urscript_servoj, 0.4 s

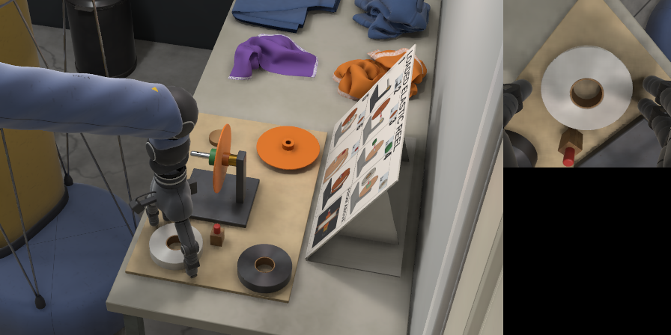R joints 84 38 -120 107 -59 -14 5, 643 -209 817, 0 0 -100, -88 48 0, 132, tips 0 -78 177, 15 76 178, -15 76 178. Torso joints 859. Base. Camera 1365 -1050 2097, -39 60 -70, 83 55 1
servoj([1.4676, 0.6621, -2.0914, 1.8684, -1.0293, -0.2468, 0.0934])
rq_move(35)
set_thumb([0.000, -0.078, 0.177])
set_index([0.015, 0.076, 0.178])
set_middle([-0.015, 0.076, 0.178])
set_torso([0.859])
set_base([0.000, 0.000, 0.0000])

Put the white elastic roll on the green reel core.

servoj([1.4679, 0.6573, -2.1025, 1.8634, -1.0154, -0.2498, 0.0917])
rq_move(43)
set_thumb([0.000, -0.074, 0.177])
set_index([0.015, 0.073, 0.178])
set_middle([-0.015, 0.072, 0.178])
set_base([0.000, 0.000, 0.0001])
